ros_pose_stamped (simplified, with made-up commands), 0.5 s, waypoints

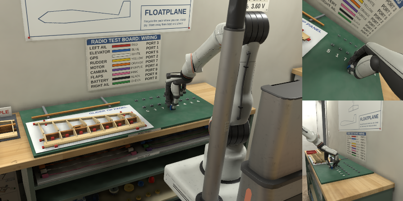R 527 -64 40, 1 -1 -100, 99 -12 2, 9, tips 22 53 177, 34 82 178, 9 83 178, -14 57 90, -30 56 81. Camera -654 720 669, 80 -45 -40, -47 -88 4
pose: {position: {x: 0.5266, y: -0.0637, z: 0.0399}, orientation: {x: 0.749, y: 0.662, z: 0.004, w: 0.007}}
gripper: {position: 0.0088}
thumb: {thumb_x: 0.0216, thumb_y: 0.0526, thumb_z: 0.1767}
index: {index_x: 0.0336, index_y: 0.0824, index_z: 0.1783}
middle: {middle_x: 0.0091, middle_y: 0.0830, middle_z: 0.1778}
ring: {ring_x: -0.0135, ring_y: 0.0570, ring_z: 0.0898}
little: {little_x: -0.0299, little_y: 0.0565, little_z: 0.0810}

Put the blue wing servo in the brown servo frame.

pose: {position: {x: 0.5265, y: -0.0631, z: 0.0488}, orientation: {x: 0.749, y: 0.662, z: 0.004, w: 0.007}}
gripper: {position: 0.0000}
thumb: {thumb_x: 0.0215, thumb_y: 0.0564, thumb_z: 0.1756}
index: {index_x: 0.0332, index_y: 0.0790, index_z: 0.1774}
middle: {middle_x: 0.0091, middle_y: 0.0801, middle_z: 0.1767}
ring: {ring_x: -0.0137, ring_y: 0.0579, ring_z: 0.0845}
little: {little_x: -0.0300, little_y: 0.0575, little_z: 0.0772}
